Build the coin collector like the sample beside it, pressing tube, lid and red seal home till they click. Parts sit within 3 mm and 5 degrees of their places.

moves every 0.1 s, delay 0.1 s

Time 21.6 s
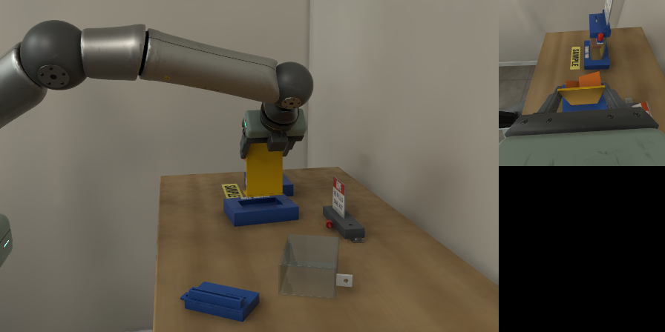C514 R505559507481565573597500524076e429506441

hold
R500499500500500500500
hold
R500501500
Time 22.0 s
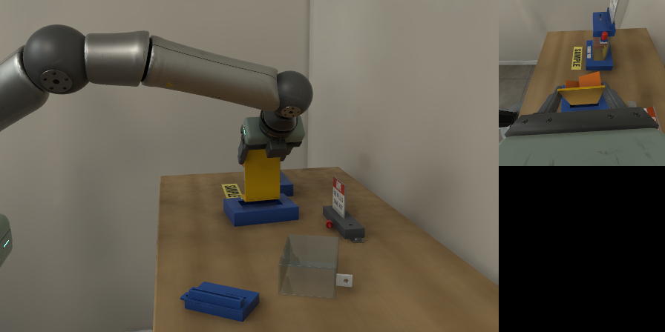C514 R504561508480565574597500526076e430507441

R500503499
R500505499
R500508499
R500509500
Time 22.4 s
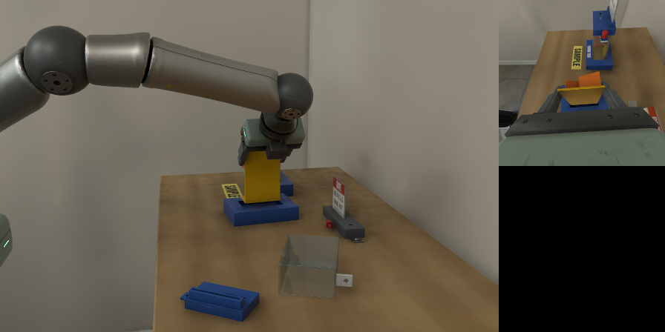C514 R504562508480564574596500526076e430508441

R500508500
R500507500
R500505499
hold
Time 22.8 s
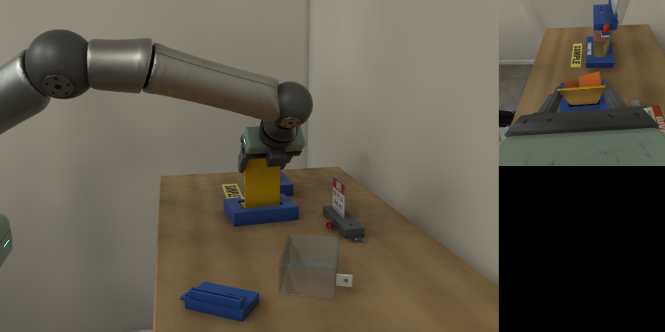C514 R504566508480564574597500526076e431509440

R500500500
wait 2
R500500500
R500500500500500499515
hold
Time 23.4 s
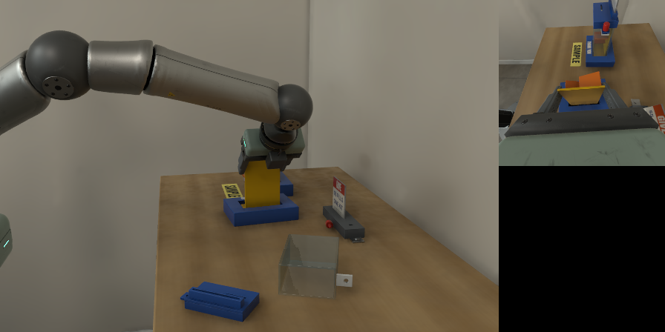C514 R504566508480565574597500526076e431509440

hold
hold
R500499499
R502494493
R504488484
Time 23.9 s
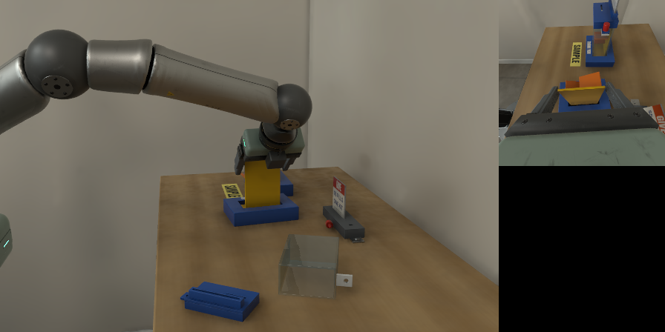C514 R504566507480565574596499526091e430509440

R507486467499502500500
R509487452499504500500
R510493443498507500500
R510500440498508501506
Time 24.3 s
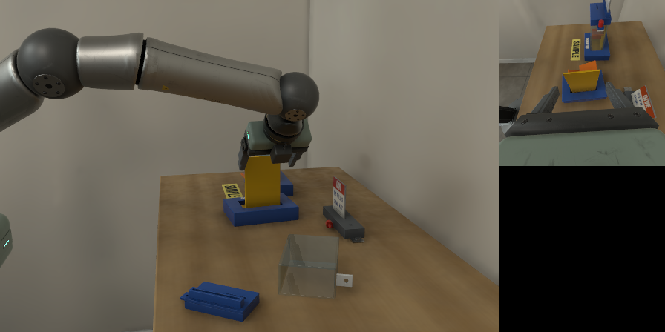C514 R507560490484566574598499522091e428508434

R510504439498509501500
R511508438498510500514
R510509439498510500500
R510512440498511500500
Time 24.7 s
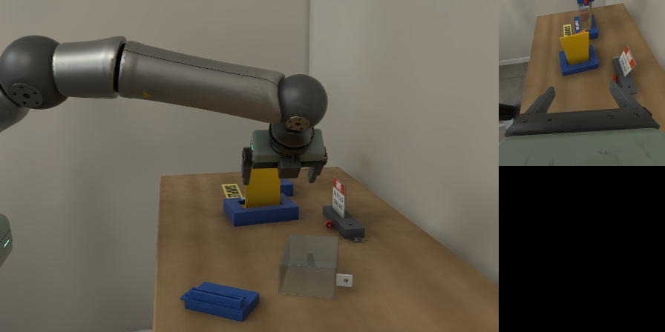C514 R512562467493568573600501509107e426511427

R510514440498511500500
R509515440498511500500
R510516445498511500500
R509517452498510499500
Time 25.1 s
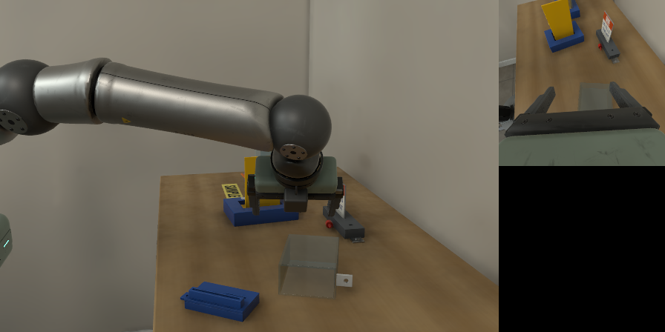C514 R517568437506570571600501490107e426523418

R507516468499507499500
R505513484500504500500
R503507494
hold
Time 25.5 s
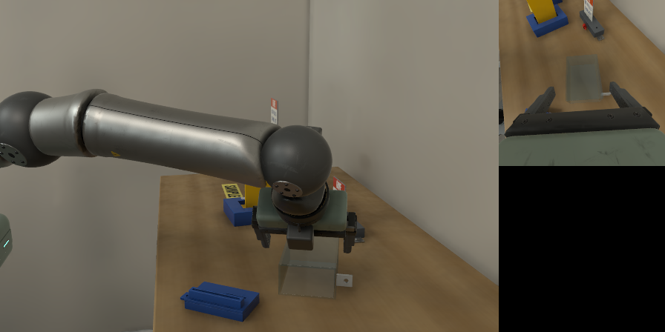C514 R520575424513571570598500481107e428530416

hold
hold
R501503504
R502508508
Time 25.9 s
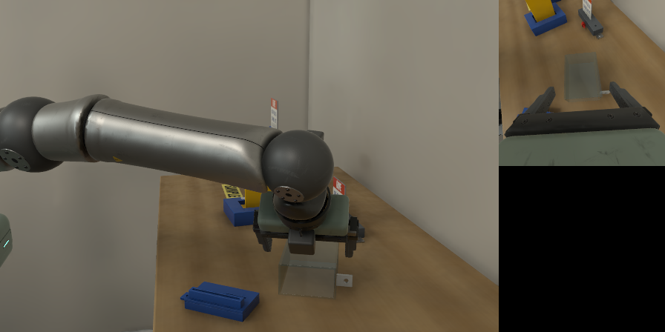C514 R520575424513571570598500481107e428530417

R503514514
R504519519
R504520521
R504519519499500500489
